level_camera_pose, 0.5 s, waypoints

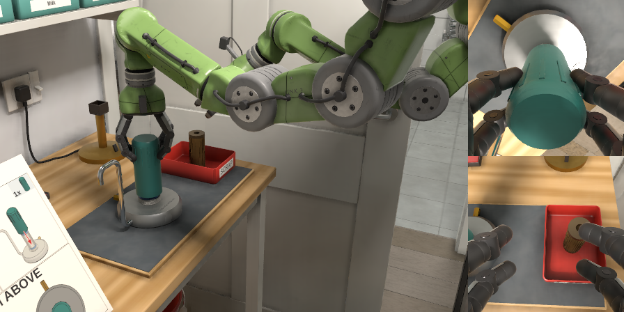R -50 367 1117, -66 71 26, 38 0 93, 56, tips 18 -36 147, 18 36 147, -18 36 146, -18 -37 146. L -185 431 976, 1 100 0, 98 0 20, 38, tips 18 27 146, 18 -27 146, -18 -28 146, -18 28 146. Base. Camera 592, 0 41 91, 100 -1 0
R488592529434571526538500593056t500500500i500500500m500500500r500500500 L454608494501600500598500520038t500500500i500500500m500500500r500500500 B500500500

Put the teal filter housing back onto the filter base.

Rr500499500 L454611494500600500598500520023t499470488i504543478m504544478r504457478
